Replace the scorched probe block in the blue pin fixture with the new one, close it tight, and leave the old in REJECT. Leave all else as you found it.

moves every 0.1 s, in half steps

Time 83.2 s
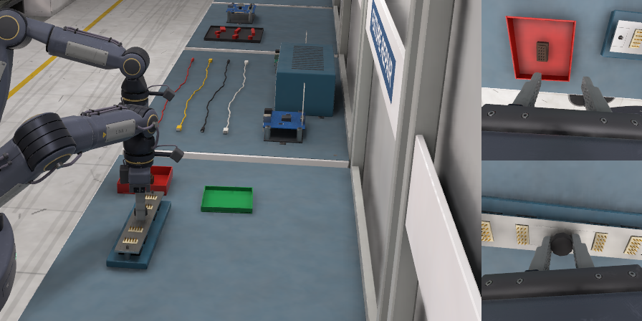C522 R448709672500600500509500400030e410637604 L439693735500600500490500401060e363616740

hold
R500502500500516500500
R500500500500536500500
R500500500500566500500
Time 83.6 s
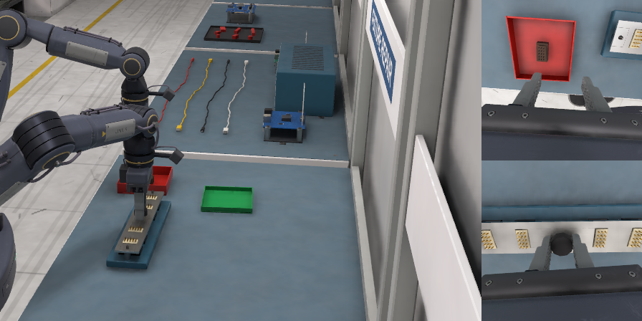C522 R448709672500600500491500400030e410637604 L439693735500600500490500401060e363616740

R500500500500592500500
R500500500500606500500
R500500500500610500500
R500500500500612500500e487486514
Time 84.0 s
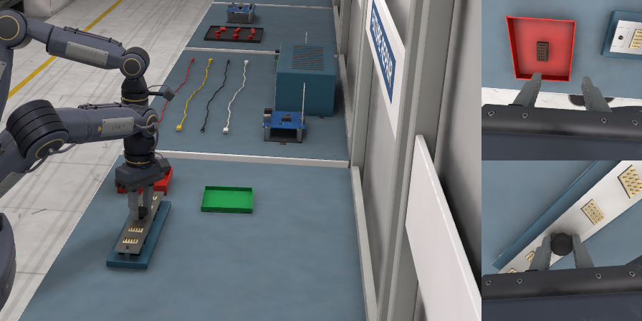C522 R448709672500600500425500434030e406632608 L439693735500600500490500401060e363616740

R500500500500610498500
R500500500500608498500
R500500500500608500500
R500500500500608498500
